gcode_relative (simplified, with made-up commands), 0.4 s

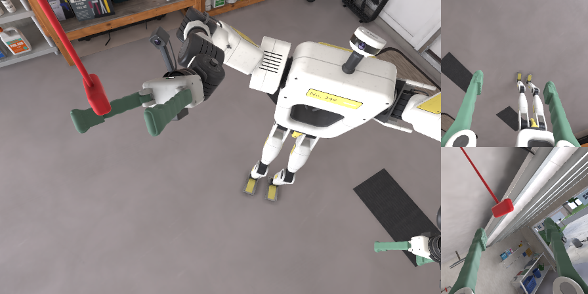R 693 -477 1950, 84 -21 50, 2 -90 -43, 118. L 597 293 1384, 0 0 -100, 0 -100 0, 124. Camera 833 -311 2251, -44 -6 -90, -28 96 7

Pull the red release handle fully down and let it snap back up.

T1 G91 G1 X-63.3 Y14.0 Z-49.1 A0.0 B0.0 C0.0 S124.0
T2 G91 G1 X0.0 Y0.1 Z0.0
